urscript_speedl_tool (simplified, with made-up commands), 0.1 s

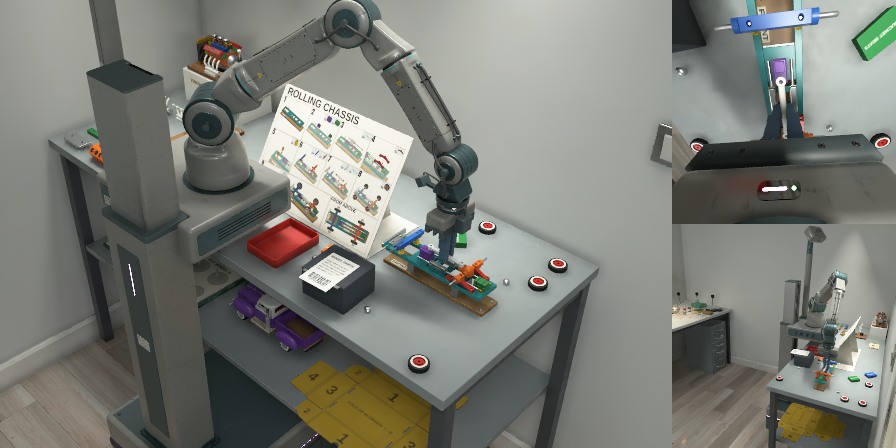R 242 1044 1402, -1 100 1, 70 0 71, 7. Base. Camera 1134, 0 57 82, 100 0 0

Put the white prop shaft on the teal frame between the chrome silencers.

speedl(in_tool([0.000, 0.001, 0.017, 0.00, 0.00, 0.00]), a=5)
rq_move(241)
set_base([0.000, 0.000, 0.00])
